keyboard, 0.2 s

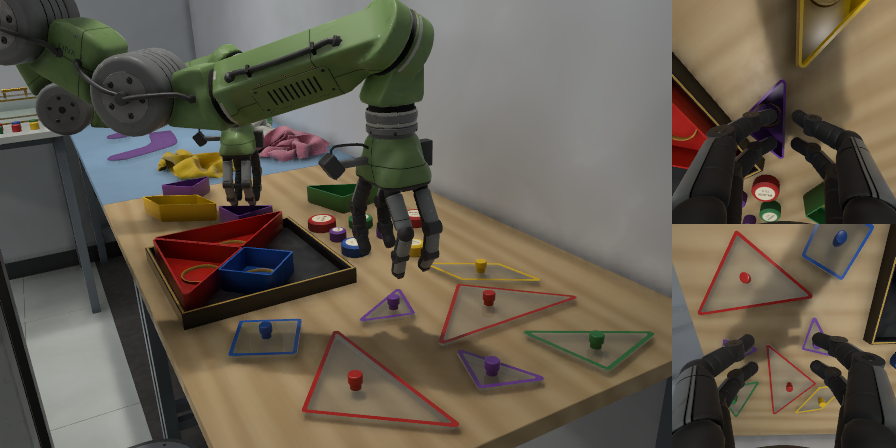R 56 309 690, 0 100 0, -44 0 90, 64, tips 18 -40 147, 18 40 147, -18 40 147, -18 -40 147. L -205 387 1168, 0 100 0, 11 0 99, 16, tips 18 16 146, 18 -16 147, -18 -15 147, -18 16 146. Base. Camera 444, -2 36 93, 100 5 0

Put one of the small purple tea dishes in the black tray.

L> f12 middle 0 -1 0
